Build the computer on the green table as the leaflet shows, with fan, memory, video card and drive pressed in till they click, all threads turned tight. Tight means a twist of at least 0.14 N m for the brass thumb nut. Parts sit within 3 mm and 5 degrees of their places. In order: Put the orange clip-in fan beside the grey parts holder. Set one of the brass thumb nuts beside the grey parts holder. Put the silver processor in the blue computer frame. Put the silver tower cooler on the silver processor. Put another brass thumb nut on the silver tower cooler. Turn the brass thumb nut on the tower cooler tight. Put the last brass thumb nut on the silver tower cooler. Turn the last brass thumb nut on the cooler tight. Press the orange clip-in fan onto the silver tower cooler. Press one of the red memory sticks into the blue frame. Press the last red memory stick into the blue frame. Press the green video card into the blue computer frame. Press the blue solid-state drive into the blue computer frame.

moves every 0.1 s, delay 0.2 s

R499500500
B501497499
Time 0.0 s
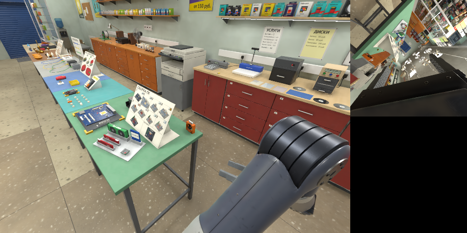C533 R547624351418508557446456428110e553548299 E452533

B504491497
B509481494
B513472491
B516463489
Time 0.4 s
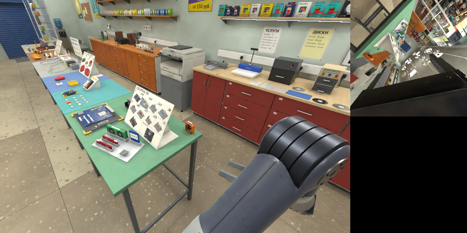C533 R547624351418508557446456428110e553548298 E452533

B519456487
B522450484
B524445482
B525442482
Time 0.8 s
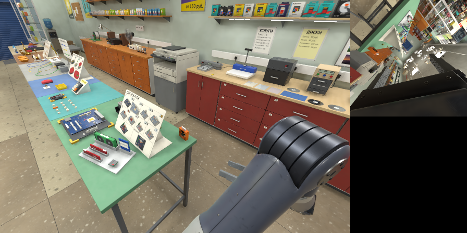C533 R547624351418508557446456428110e553548299 E452533

B526439481
B526438481
B526440481
B525443482
